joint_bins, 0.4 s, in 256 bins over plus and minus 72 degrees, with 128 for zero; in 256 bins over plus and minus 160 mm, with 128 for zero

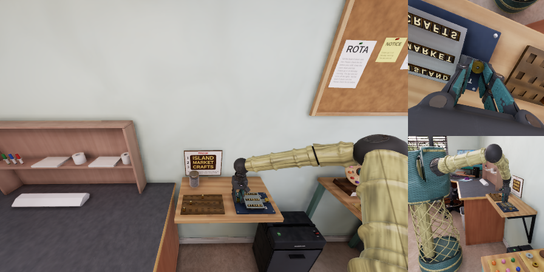R joints 118 58 39 109 -84 -61 56, 673 -385 41, -1 0 -100, 21 98 0, 24. Torso joints 715. Base. Camera 140 -25 728, 88 -24 -41, -26 -96 0

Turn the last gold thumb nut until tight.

128 127 128 128 128 128 111 78 128 128 128 128
